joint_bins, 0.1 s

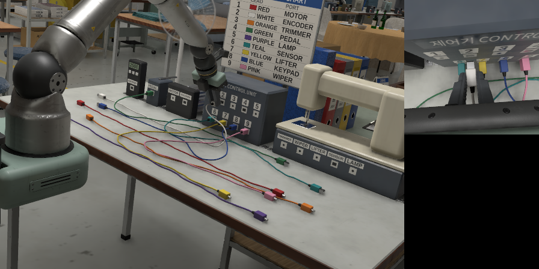R joints -10 45 -10 84 14 21 -7, 749 35 916, 50 0 -86, 0 -100 0, 15. Torso joints 515. Base. Camera -615 -978 1364, 75 58 -32, 64 -76 14

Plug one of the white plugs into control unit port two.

128 131 127 124 129 130 128 0 128 128 128 128
